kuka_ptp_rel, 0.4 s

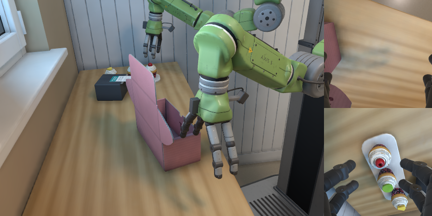R joints 47 -12 78 51 55 -138 -49, 403 -533 933, 14 -10 -99, 57 82 0, 66, tips 18 -41 147, 18 41 147, -18 41 147, -18 -41 147. L joints 6 1 57 65 69 -158 -26, 548 241 927, 10 0 -99, -1 100 0, 126, tips 18 83 143, 18 -83 143, -18 -82 143, -18 82 143. Torso joints 686. Base. Camera 816 722 1326, -29 -84 -46, -93 36 -6

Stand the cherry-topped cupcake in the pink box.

R: PTP_REL {A1 -0.76, A2 1.99, A3 -5.44, A4 0.69, A5 -3.68, A6 5.02, A7 -2.91}
R: GRIP(65.8)
L: PTP_REL {A1 -0.02, A2 0.08, A3 -0.08, A4 -0.04, A5 -0.04, A6 0.03, A7 -0.02}
L: GRIP(125.8)
